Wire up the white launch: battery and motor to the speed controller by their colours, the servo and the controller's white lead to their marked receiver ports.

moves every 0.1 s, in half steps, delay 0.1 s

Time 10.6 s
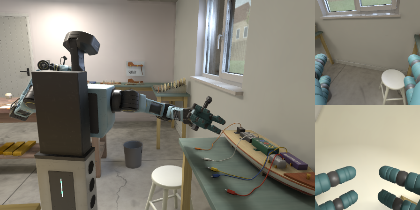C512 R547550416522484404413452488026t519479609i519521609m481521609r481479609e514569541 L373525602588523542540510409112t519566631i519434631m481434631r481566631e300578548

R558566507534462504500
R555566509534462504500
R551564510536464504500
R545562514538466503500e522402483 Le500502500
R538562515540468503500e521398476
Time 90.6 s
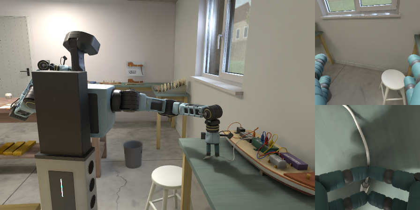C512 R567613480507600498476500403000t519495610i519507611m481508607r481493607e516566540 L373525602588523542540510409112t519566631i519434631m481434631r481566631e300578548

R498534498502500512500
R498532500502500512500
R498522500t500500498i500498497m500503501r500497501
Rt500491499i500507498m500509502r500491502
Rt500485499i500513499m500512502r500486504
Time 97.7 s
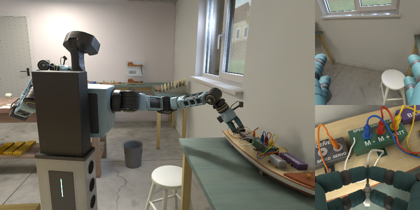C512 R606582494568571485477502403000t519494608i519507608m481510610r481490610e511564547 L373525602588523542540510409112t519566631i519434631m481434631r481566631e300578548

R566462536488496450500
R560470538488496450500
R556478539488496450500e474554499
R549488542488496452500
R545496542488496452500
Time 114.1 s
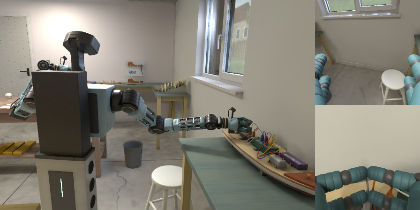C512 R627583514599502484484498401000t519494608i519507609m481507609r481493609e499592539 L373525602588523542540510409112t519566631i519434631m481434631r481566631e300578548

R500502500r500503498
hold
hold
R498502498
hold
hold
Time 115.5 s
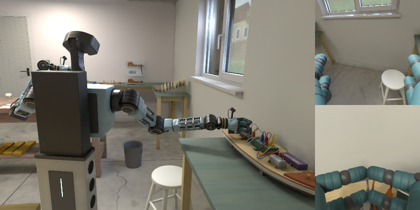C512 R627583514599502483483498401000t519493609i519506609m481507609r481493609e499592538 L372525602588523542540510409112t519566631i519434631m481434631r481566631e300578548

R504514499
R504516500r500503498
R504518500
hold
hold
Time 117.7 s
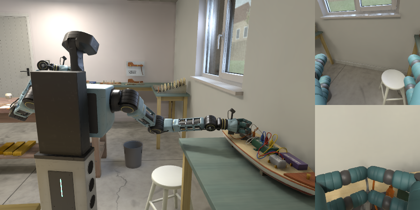C512 R627584514599502483483499401000t519494608i519507609m481507609r481493609e499592539 L373525602588523542540510409112t519566631i519434631m481434631r481566631e300578548

R496486498
R496488498
hold
hold
hold
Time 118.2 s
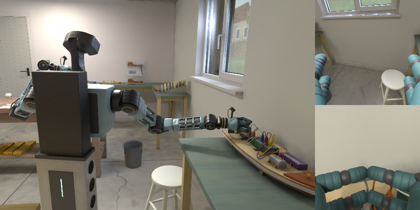C512 R627582514599501483483498401000t519494608i519507609m481506609r481494609e499592539 L373525602588523542540510409112t519566631i519434631m481434631r481566631e300578548

R500514498r500502499
R502524498
R502524498
Rt500500499m500498498
R500506498500500500500t500498500i500501499m500500498r500500498
R500502498t500493501i500507500m500505499r500496499
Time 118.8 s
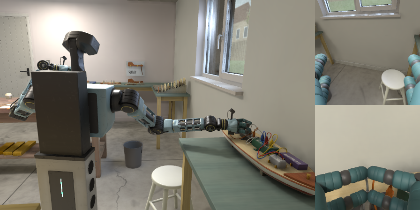C512 R627584514599501483483499401000t519493608i519507609m481507609r481493610e499593538 L372525602588523542540510409112t519566631i519434631m481434631r481566631e300578548

R500500498t500491501i500510501m500508500r500493500
R500498500i500508501m500508501r500492501
Rr500493501
R494494501m500502500r500496500
R478488501r500499500
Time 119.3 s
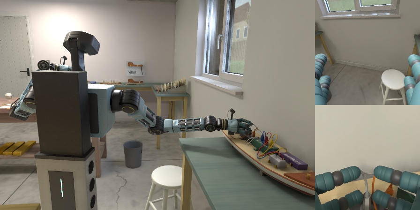C512 R627585514599501483483498401016t519484609i519516610m481515609r481485609e498593539 L373525602588523542540510409112t519566631i519434631m481434631r481566631e300578548

R457476505t500494500i500506500m500506500r500494500
R430458511t500488503i500512503m500513503r500488503e444506531
R409442515
R397428517i500507502
R395420515
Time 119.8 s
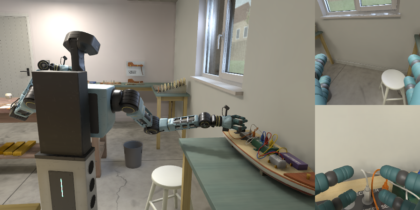C512 R615578516599501483483498401037t519473612i519526612m481526612r481474612e487593545 L373525602588523542540510409112t519566631i519434631m481434631r481566631e300578548

R404424514
R416434512
R435448508
R453460506
R471476503
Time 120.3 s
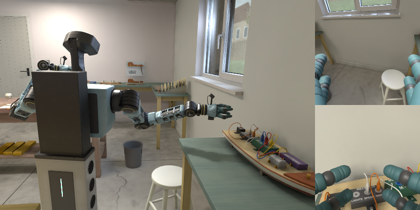C512 R597564519599501483483498401039t519472612i519527612m481528612r481472612e475588552 L373525602588523542540510409112t519566631i519434631m481434631r481566631e300578548

hold
hold
hold
hold
R509504479500496500500t500509497i500492497m500491497r500509497
R520508456502492502500i500491497
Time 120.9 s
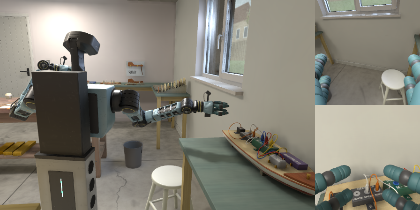C512 R595562519599501483483498401039t519472612i519527612m481528612r481472612e474588553 L373525602588523542540510409112t519566631i519434631m481434631r481566631e300578548

R533514428502488502500t500508497m500491497r500509497
R542516408502484502500t500505499i500494499m500494499r500506499
R545518397502482502500t500504498i500494497m500494497r500506497
R547516393502480502500t500502500i500497500m500498500r500502500e583560381
R548518391502480502500t500504498i500494497m500494497r500506497e579546379
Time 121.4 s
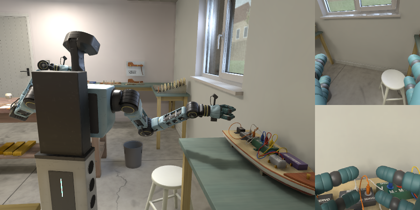C512 R602565504600502492492499400017t519483608i519516608m481516608r481484608e489601536 L373525602588523542540510409112t519566631i519434631m481434631r481566631e300578548

R550518391502480502500t500500501i500500501m500500501r500500501e575532380
R557522396502482502500i500501501m500501501e568514392
R562526407500484502500e562502403
R565528427500488500500
R563530447
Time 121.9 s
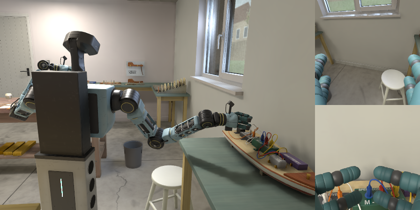C512 R615570484600504506506500400015t519484609i519515609m481516609r481485609e504604513 L373525602588523542540510409112t519566631i519434631m481434631r481566631e300578548

R552526468
R541522481
R523514491
R511506495500500502500
hold
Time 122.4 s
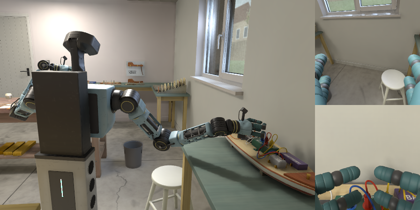C512 R624574478600503508508500400016t519484609i519516609m481516609r481484609e508602508 L373525602588523542540510409112t519566631i519434631m481434631r481566631e300578548

hold
hold
R502510500i500499500
R506520501t500502498i500497498m500497498r500503498
R510530501t500501500i500499500m500499500r500501500
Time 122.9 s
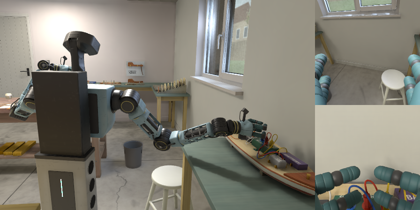C512 R625576478600504508508500400015t519484609i519515609m481516609r481485609e508602508 L373525602588523542540510409112t519566631i519434631m481434631r481566631e300578548

R514530502502500498500t500502499i500497498m500497498r500503498
R520524502t500503499i500495498m500495498r500505498
R526516501t500500501i500501501m500500501r500499501
R524506501500500500500
R520502500r500497502
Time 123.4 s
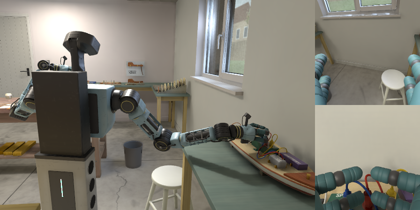C512 R629581479600504508508501400011t519486609i519513608m481513608r481487608e509602507 L373525602588523542540510409112t519566631i519434631m481434631r481566631e300578548

R512500499
hold
hold
Rt500505500i500495500m500495500r500505500
hold
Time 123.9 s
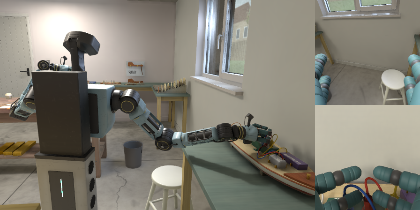C512 R631581479600504508508500400012t519486609i519514609m481513609r481486609e510601506 L373525602588523542540510409112t519566631i519434631m481434631r481566631e300578548

Rt500505500i500495500m500495500r500505500
Rt500505500i500495500m500500499r500505500
Rt500505500i500495500m500501500r500500499
Rt500505500i500495500r500499500
Rt500505500i500495500
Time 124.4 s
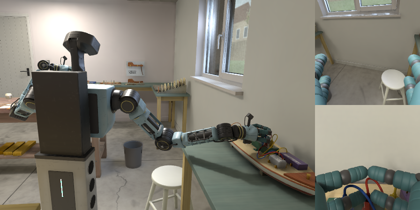C512 R631581479600504508508500400000t519494610i519507610m481512609r481490609e510601506 L373525602588523542540510409112t519566631i519434631m481434631r481566631e300578548

R496500498t500506499i500494499
R496502498i500494499
Rt500503497i500495496m500497498r500503498
R496504498t500507493i500489490m500490494r500510494
Rt500511489i500483483m500484488r500516488
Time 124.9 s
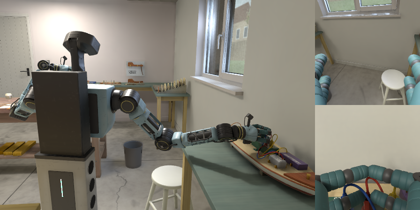C512 R631581479600504508508500400000t519496611i519506611m481510609r481491609e510601506 L373525602588523542540510409112t519566631i519434631m481434631r481566631e300578548

Rt500514486i500480479m500482484r500518484
Ri500480480
Rt500513488
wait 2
R500506500
R500508500
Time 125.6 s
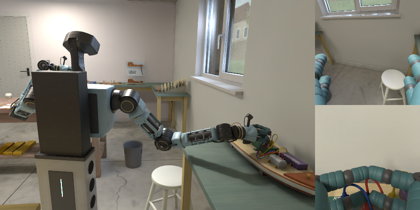C512 R631581479600504508508500400000t519497609i519506610m481509608r481492608e510601506 L373525602588523542540510409112t519566631i519434631m481434631r481566631e300578548

R500512500
R500514498
R502518498
R502522498
R504524499
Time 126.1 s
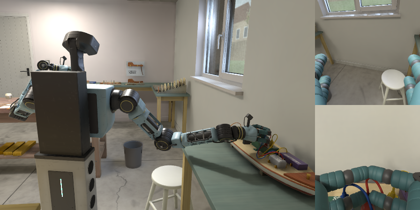C512 R630581479600503508508500400000t519497609i519506610m481509608r481493608e510601506 L372525602588523542540510409112t519566631i519434631m481434631r481566631e300578548

R504526500
R504526500
hold
hold
R504520500
R502514500
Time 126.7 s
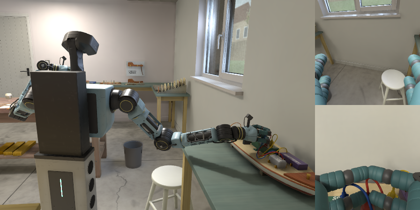C512 R631581479600503508508500400000t519497609i519506610m481509608r481493608e510601505 L372525602588523542540510409112t519566631i519434631m481434631r481566631e300578548

R502506500
R502500500i500481481
Rt500507492i500486486m500488489r500512489
Rt500497498i500498495m500497497r500502497
Rt500490500i500508499m500505501r500494501
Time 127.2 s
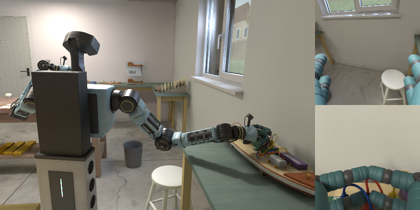C512 R631581479600504508508500400000t519495608i519505609m481509608r481493608e510601506 L373525602588523542540510409112t519566631i519434631m481434631r481566631e300578548

R498500498t500491501i500509500m500506501r500492501
Rt500493501m500507501r500492501
Rr500495501
Rr500499500
R496498498m500500501
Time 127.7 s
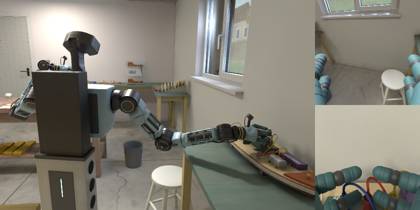C512 R631581479600504508508500400013t519485609i519514609m481516609r481485609e510601506 L373525602588523542540510409112t519566631i519434631m481434631r481566631e300578548

R486494498
R474488499t500494500i500507500m500505500r500494500
R454480496t500487503i500513503m500512503r500487503
R436468494
R420454492
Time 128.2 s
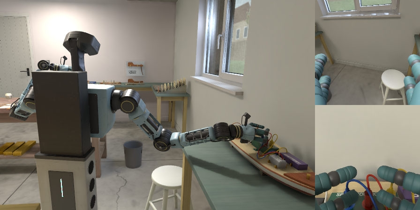C512 R625579478600504508508500400033t519475611i519524611m481524611r481476611e507603508 L373525602588523542540510409112t519566631i519434631m481434631r481566631e300578548

R412442491i500504501m500504501
R410438491
R414440491
R425446491
R436454492
